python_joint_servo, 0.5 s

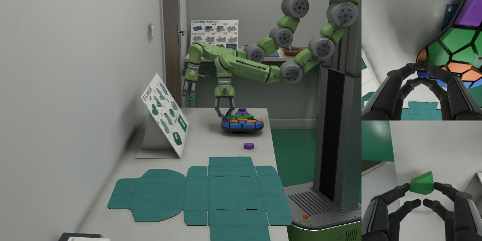R joints 6 24 24 57 141 113 63, 653 -274 95, 22 -7 -97, 29 96 0, 45, tips 18 -30 146, 18 31 146, -18 9 141, -18 -9 141. L joints -20 28 8 70 117 134 127, 580 70 79, 9 20 -97, -94 35 -2, 0, tips 18 8 146, 18 -4 146, -18 -5 146, -18 7 146. Torso joints 722. Base. Camera 1329 1908 769, -26 -90 -34, -96 29 -3
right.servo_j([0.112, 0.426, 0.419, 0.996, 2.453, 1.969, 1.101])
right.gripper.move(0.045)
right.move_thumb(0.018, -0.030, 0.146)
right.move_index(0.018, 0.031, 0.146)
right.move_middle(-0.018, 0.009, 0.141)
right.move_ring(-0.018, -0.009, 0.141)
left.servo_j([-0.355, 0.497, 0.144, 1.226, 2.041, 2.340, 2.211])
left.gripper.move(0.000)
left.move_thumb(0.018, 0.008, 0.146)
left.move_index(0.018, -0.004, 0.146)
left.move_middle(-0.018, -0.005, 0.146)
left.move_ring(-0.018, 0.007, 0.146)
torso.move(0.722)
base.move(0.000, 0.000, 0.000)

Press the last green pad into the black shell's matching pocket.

right.servo_j([0.111, 0.443, 0.411, 0.980, 2.455, 1.963, 1.105])
right.gripper.move(0.030)
right.move_thumb(0.018, -0.013, 0.142)
right.move_index(0.018, 0.009, 0.140)
right.move_middle(-0.018, 0.010, 0.141)
left.servo_j([-0.355, 0.504, 0.100, 1.200, 2.086, 2.263, 2.273])
left.move_thumb(0.018, -0.002, 0.143)
left.move_index(0.018, 0.008, 0.140)
left.move_middle(-0.018, 0.006, 0.141)
left.move_ring(-0.018, -0.005, 0.141)
torso.move(0.720)
base.move(0.000, 0.000, -0.001)
